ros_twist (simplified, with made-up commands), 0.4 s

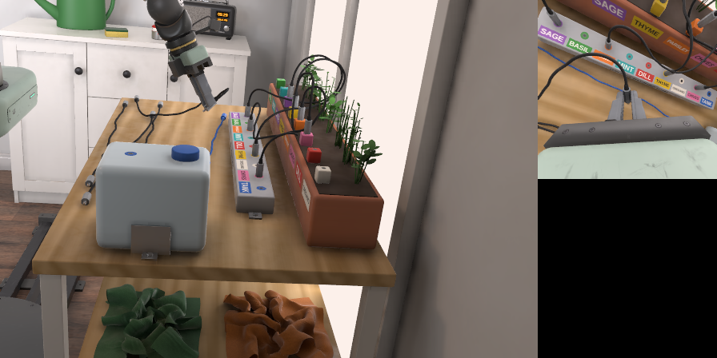R 548 33 123, 46 -5 -89, 41 -87 26, 12. Base. Camera 540 -1276 470, 12 92 -37, 99 -9 10

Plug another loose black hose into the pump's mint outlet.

twist: {linear: {x: 0.046, y: 0.025, z: -0.003}, angular: {x: 0.21, y: -0.18, z: -0.19}}
gripper: {position: 0.000}
cmd_vel: {linear: {x: 0.000, y: 0.000}, angular: {z: 0.000}}
